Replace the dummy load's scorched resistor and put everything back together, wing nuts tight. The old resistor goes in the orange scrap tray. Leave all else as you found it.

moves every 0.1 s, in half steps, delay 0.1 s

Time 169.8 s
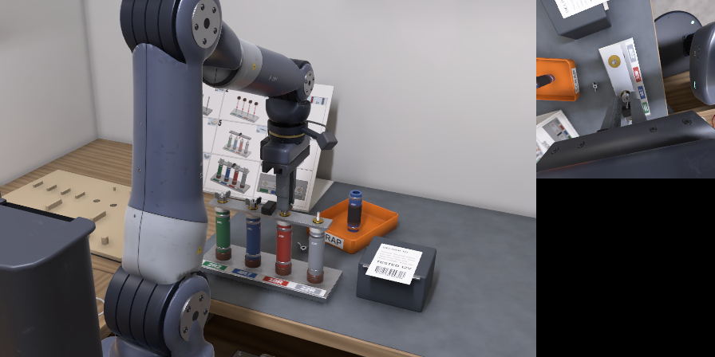C524 R509627499500600500459500409018e472533432

R519484531500500500482
R515498526
R506500509
hold
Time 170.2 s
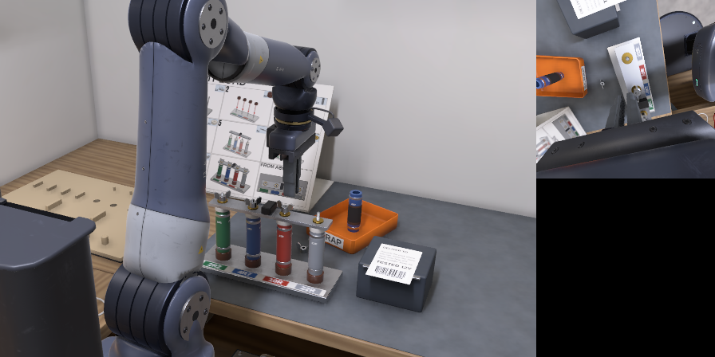C524 R512624504500600499459499409004e474534435

R501500498
R501512498
R502522497500496500500
R509518484500480500500
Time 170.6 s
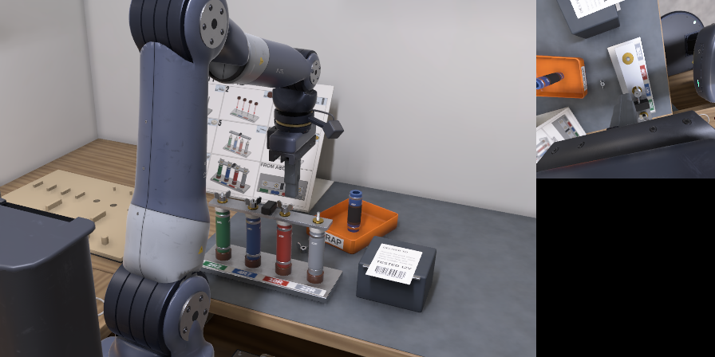C524 R512626504500600500459500409000e474534436

R517508470500464500500
R510500460500458500500
R495500459500456500500
R479500465500456500500
